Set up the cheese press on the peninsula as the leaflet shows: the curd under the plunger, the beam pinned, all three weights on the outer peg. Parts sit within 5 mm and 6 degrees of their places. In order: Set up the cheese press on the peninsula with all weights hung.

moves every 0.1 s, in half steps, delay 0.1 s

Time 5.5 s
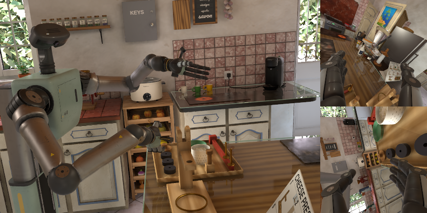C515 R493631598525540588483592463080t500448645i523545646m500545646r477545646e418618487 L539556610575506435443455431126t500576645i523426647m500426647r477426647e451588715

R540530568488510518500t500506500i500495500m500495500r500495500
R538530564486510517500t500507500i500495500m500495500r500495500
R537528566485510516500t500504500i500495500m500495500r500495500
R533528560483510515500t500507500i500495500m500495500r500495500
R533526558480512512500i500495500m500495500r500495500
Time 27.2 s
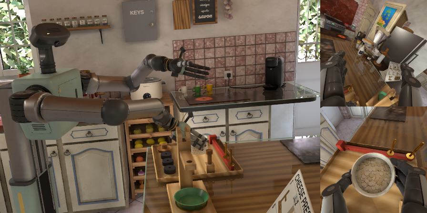C515 R533640605571565527536500407083t500448645i523545647m500549647r477548647e452573515 L539556610575506434443455431126t500576645i523426647m500426647r477426647e451587715

R420460440
R419460437500504500500t500517500i500492500
R422462434499506502500
R424466431499506502500
R427470428498506499500
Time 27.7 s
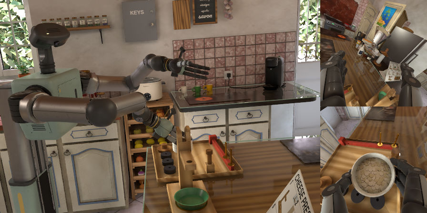C515 R512630589573564524531500405084t500448645i523545647m500549647r477548647e443567496 L538555609575506434443455431126t500576645i523426647m500426647r477426647e451587715

R431472426498506499500
R433474420500506500500
R438480414499506502500
R446488408499506502500
R454496404500506500500
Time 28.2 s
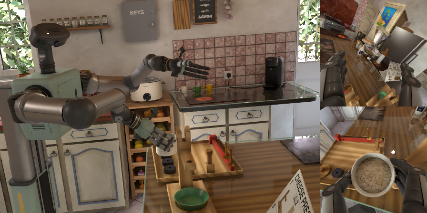C515 R495624567575564520527499404084t500448645i523545647m500549647r477548647e427564477 L538555609575506434443455431126t500576645i523426647m500426647r477426647e451587715

R467504401500506500500
R481512400500506500500
R494518400500506500500
R502524402500506500500
R511528404500506500500
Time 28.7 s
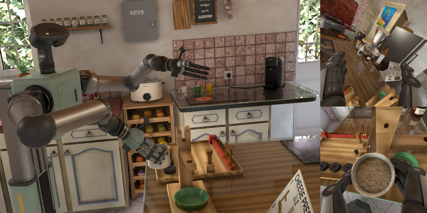C515 R490628540575564516521499402084t500448645i523545647m500549647r477548647e399571460 L538555609575506434443455431126t500576645i523426647m500426647r477426647e451587715

R517532409501506498500
R523536408500506497500e442510486
R525534415498506499500
R522526435
R513518459501502498500
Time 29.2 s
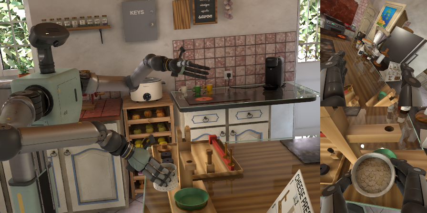C515 R496637515576564511515499401084t500448645i523545647m500549647r477548647e385574456 L538555609575506434443455431126t500576645i523426647m500426647r477426647e451587715

R506506479
hold
R497496503
hold
hold
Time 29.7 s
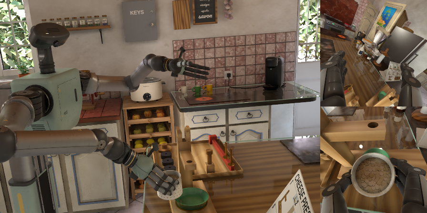C515 R497640511577563511515499401084t500448645i523545647m500549647r477548647e383575456 L538555609575506434443455431126t500576645i523426647m500426647r477426647e451587715

hold
R497496503
R496496505
hold
R497496503
hold
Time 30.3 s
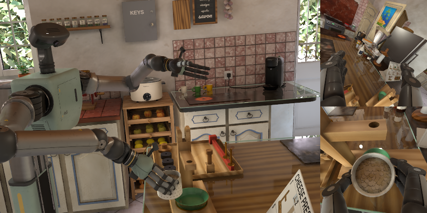C515 R497640511577563511515499401084t500448645i523545647m500549647r477548647e384575456 L538555609575506434443455431126t500576645i523426647m500426647r477426647e451587715

hold
R516498503499500502500
R536500503
R552502503
R558504501
R557504503499500502500
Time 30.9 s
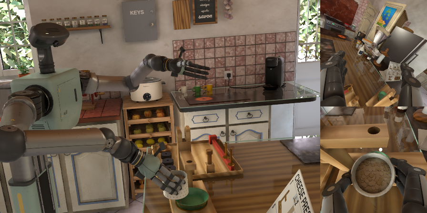C515 R506641512576564511515499401084t500448645i523545647m500549647r477548647e394576458 L538556609575506435443455431126t500576645i523426647m500426647r477426647e451587715

R552506503
R534512502e540500514
R514518501
R502518501
R497518500
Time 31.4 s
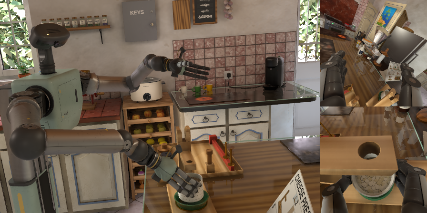C515 R517645512576565511515499401084t500448645i523545647m500549647r477548647e402577461 L539556609575506434443455431126t500576645i523426647m500426647r477426647e451588715

R497516500
R497514500
R496508502
hold
hold
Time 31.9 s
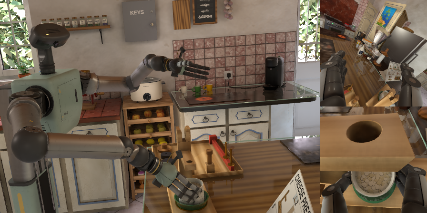C515 R517649512576564511515499401084t500448645i523545647m500549647r477548647e402578461 L538556609575506434443455431126t500576645i523426647m500426647r477426647e451588715

R497498500
Rt500517500i500495500r500495500
Rt500511502i500502501m500494501r500500501
Rt500498504i500522500m500504503r500514500
R497498500t500484502i500537495m500517501r500542490
Rt500478499i500544487m500520499r500543487
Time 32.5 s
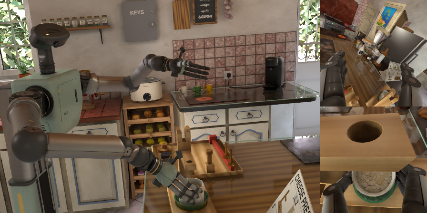C515 R517649512576564511515499401088t500447647i523558648m500553648r477557648e402578461 L538555609575506434443455431126t500576645i523426647m500426647r477426647e451588715

Rt500482498i500532487m500515499r500532487
Rt500488497i500519488m500510498r500515491
Ri500511491r500508494
Ri500507494r500507494
R494498501r500505496
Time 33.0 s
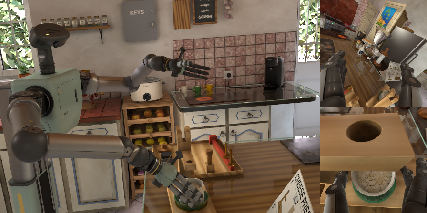C515 R517649512576564511515499401126t500426645i523599632m500573647r477598632e402578461 L538556609575506434443455431126t500576645i523426647m500426647r477426647e452588715

R478494498
R457486496
R433478497
R415476503500498500500t500502500m500498500
R416482530500492500500t500504501i500500501m500494502r500499501
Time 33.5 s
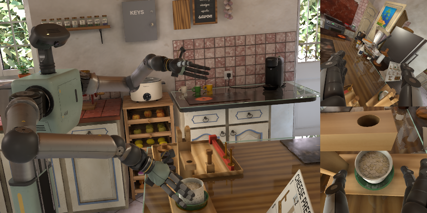C515 R506646511576564511515499401126t500425645i523602629m500573646r477603629e391577457 L538556609575506434443455431126t500576645i523426647m500426647r477426647e451588715

R428492560499486502500t500501500m500499500r500500501
R440500580499484502500t500503500m500497500
R448502587499482502500t500506502m500491502r500498502
R454504592502480501500t500501500i500501499m500500499r500499500
R460502591502482501500t500502499i500502498m500499499r500501499e537506512
